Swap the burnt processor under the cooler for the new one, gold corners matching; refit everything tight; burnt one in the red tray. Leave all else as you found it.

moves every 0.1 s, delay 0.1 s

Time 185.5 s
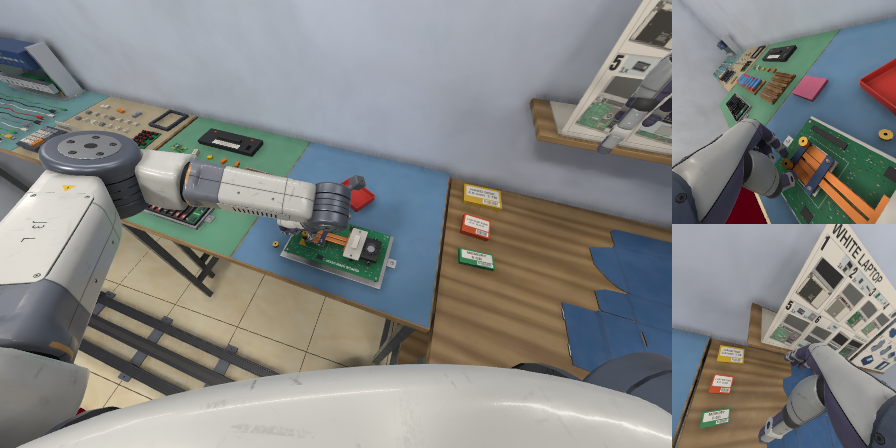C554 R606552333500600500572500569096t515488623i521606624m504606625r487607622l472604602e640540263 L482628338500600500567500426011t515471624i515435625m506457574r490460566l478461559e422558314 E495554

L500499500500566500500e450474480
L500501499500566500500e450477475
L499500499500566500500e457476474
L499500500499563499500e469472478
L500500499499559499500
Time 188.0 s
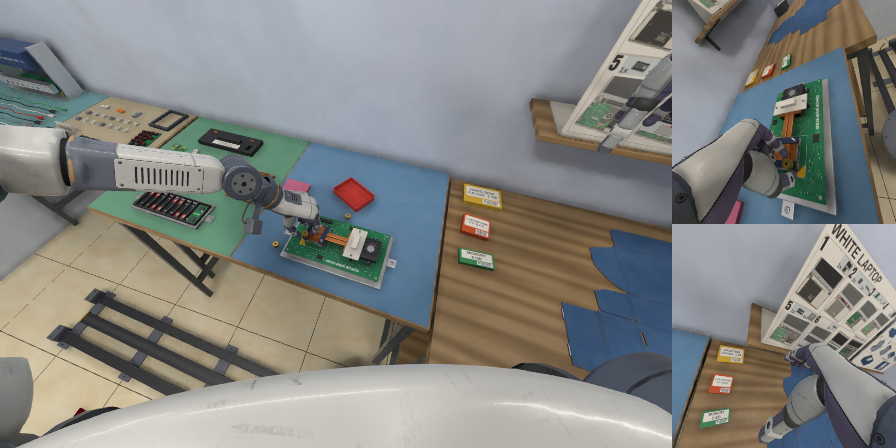C554 R606552333500600500572500569096t515488623i521606624m504606625r487607622l472604602e640540263 L482628338499600500402499479011t515471624i515435625m506457574r490460566l478461559e395541301 E495554

L500501500500547500500
L501500500500556500500e530526519
L501500500499563500500
L501500500500566500500e552507527
L501500500500567501500
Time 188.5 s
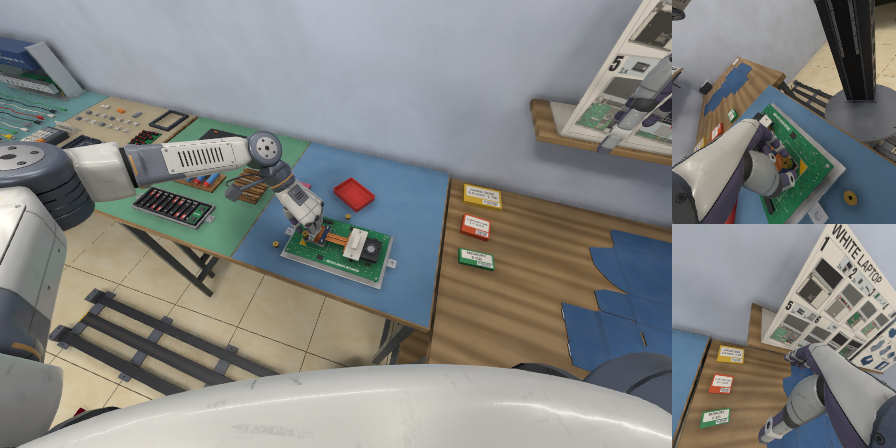C554 R606552333500600500573500569096t515488623i521606624m504606625r487607622l472604602e640540263 L482628338500600500426500567011t515471624i515435625m506457574r490460566l478461559e404557307 E495554

L500500500500566501500e558497522
L500500500500567502500
L499500500501566501500e547490512
L500500501501566501500
L499499501501566501500e531486506
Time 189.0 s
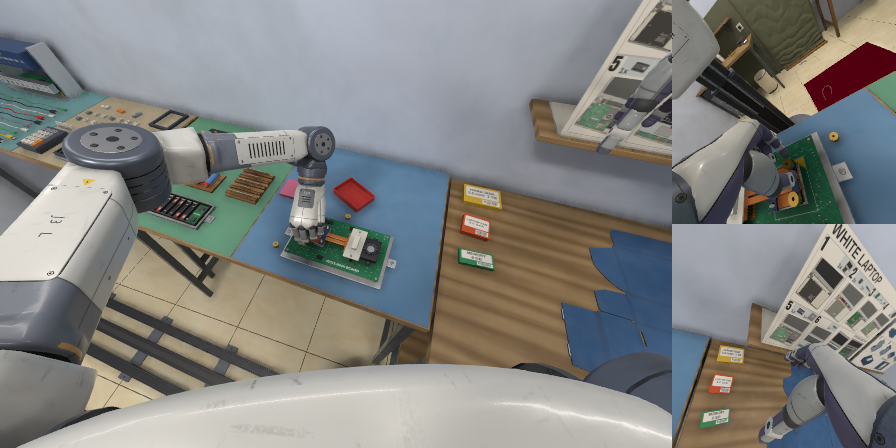C554 R605552333500600500572500569096t515488623i521606624m504606625r487607622l472604602e640540263 L482628338501600500527500596010t515471624i515435625m506457574r490460566l478461559e429557316 E495554

L499500501501553502500t500495500i500504500
L499499501501529502500
L499500501501509501500t500495500i500504500
Lt501500500i500505500
hold
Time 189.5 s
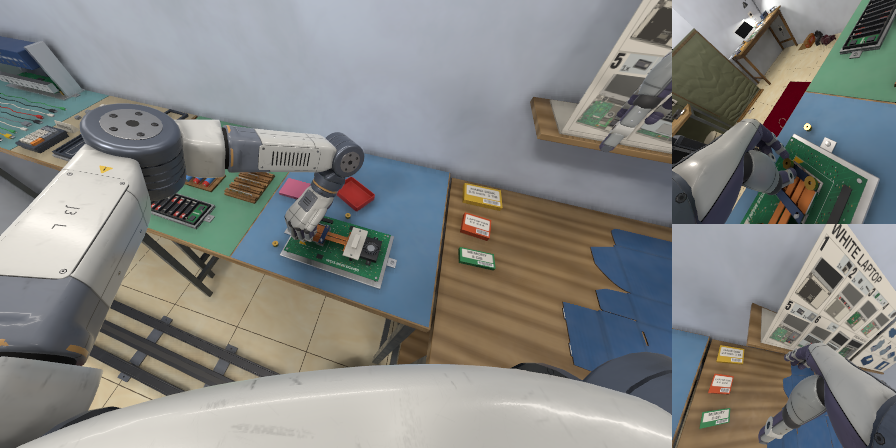C554 R606551333500600500573500569096t515488623i521606624m504606625r487607622l472604602e640540263 L482627338500600500577500564005t515468625i515439625m506456574r490460566l478461559e437552318 E495554

L500500500t500498500i500501500
L500500500500500500500t501492498i501504498m500500499r500500499
Lt501488497i502508497m500500497r500500497l501500497
Lt501486496i502510497
L500500500t501487496i501510497m500500497r500500497
L500500500500487500500m500500497r500500497l501500498
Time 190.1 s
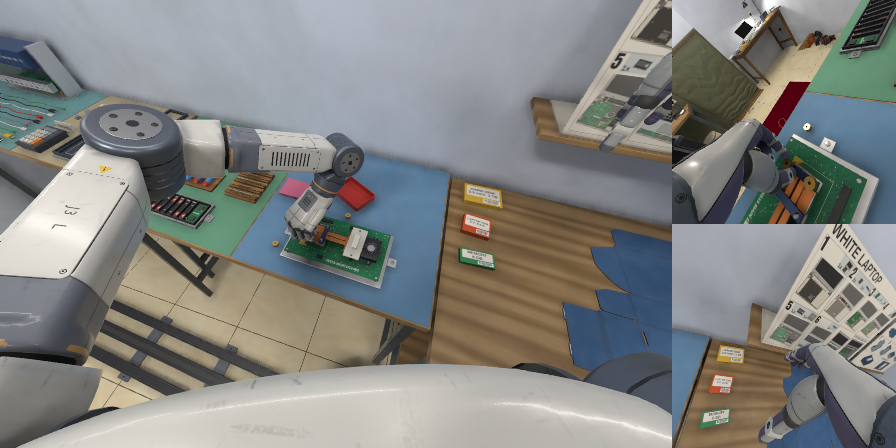C554 R606551333500600500572500569096t515488623i521606624m504606625r487607622l472604602e640540263 L482627338500600500577500564003t515467625i516441625m506456572r490460563l479461557e437552318 E495554

L500500500500463500500t501491498i500507498m500500497r500500497l501500498e491508499
L499500500500443500500t501493498i501505498m500500497r500500497l500500498
L499500500500436500500m500500497r500499498l500500498e469509494
L499500500500435499500t502492498i501507498m500500497l500499498
L500500500501434499500t504491497i501507498m500500497r499499498e451504487
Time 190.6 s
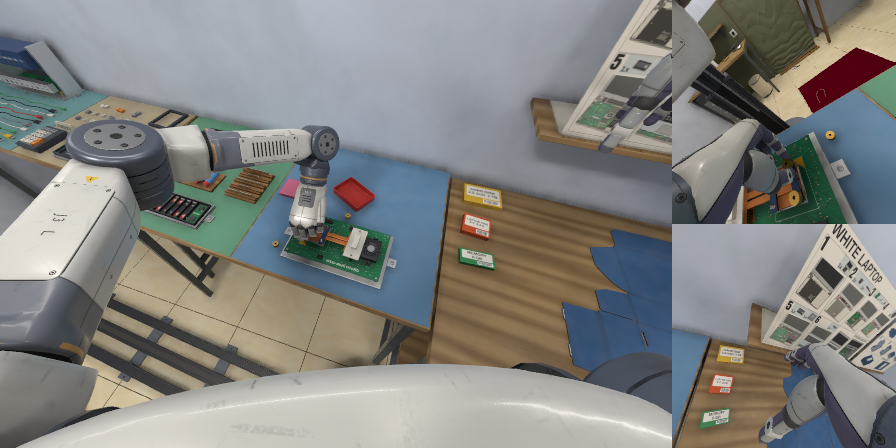C554 R606552333500600500572500569096t515488623i521606624m504606625r487607622l472604602e640540263 L482628338499600500512500599003t513466624i516441625m506456567r491460559l479461554e430556316 E495554

L500500500501435499500t504490497i501509497m500500497l500499499
L499500500500434500500t503489497i501510497m500499498r499499498l500499499e445499479
L499500500500434499500t503489497m500499498l500499499
L499500500501434499500r500499499l500499499e447487472
L499499500501440499500r500499499
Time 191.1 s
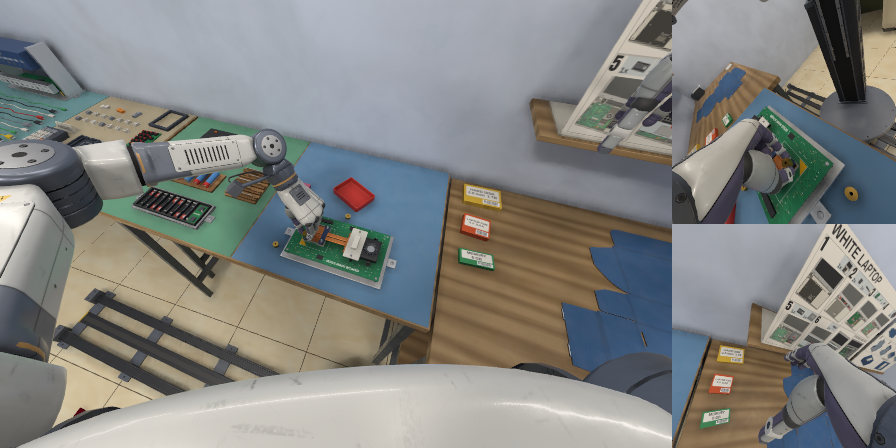C554 R606552333500600500572500569096t515488623i521606624m504606625r487607622l472604602e640540263 L482628338499600500416499554002t514465624i516440625m506455563r490459557l478459552e406557308 E495554

L500499500501448499500e472475482
L500500500501455499500e485468489
L500500500501461499500e500454497
L500500500501469499500
L500499500501476500500e516458504
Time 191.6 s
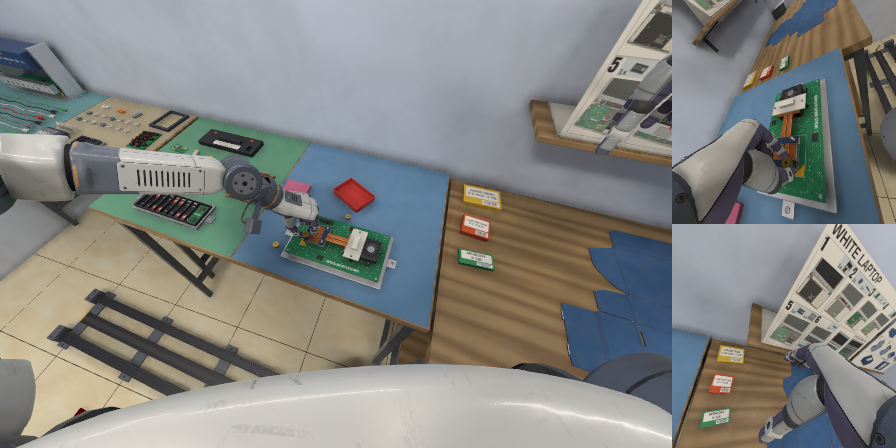C554 R606552333500600500572500569096t515488623i521606624m504606625r487607622l472604602e640540263 L482628338500600500403500476002t515465624i516440625m506455563r490458556l478458551e394544301 E495554

L500499500500480500500e513473503
L500500499499481500500e499498499
L500500499499480500500
L500500500500478500500
L500500500500470500500
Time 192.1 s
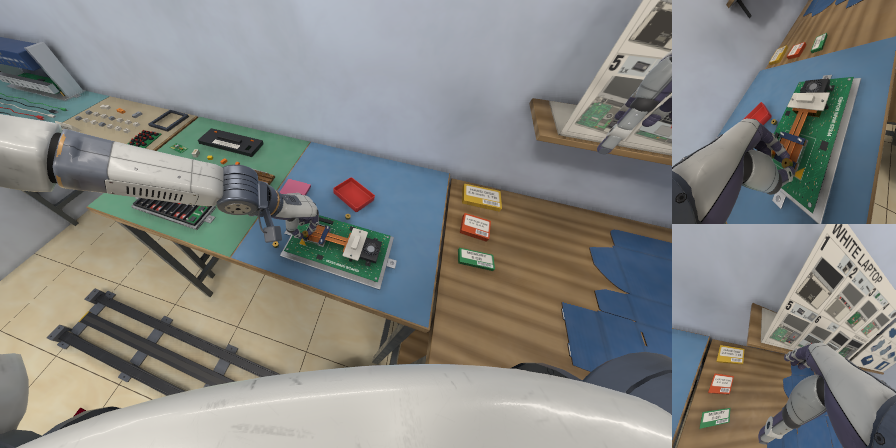C554 R606552333500600500572500569096t515488623i521606624m504606625r487607622l472604602e640540263 L482628338500600500417499445002t514465624i516440625m506455563r490458556l478458551e396535301 E495554

L500500500500460500500
L499500500501452500500
L499500500501444500500e520532514
L500500500500437500500
L500500501500433500500e548525527
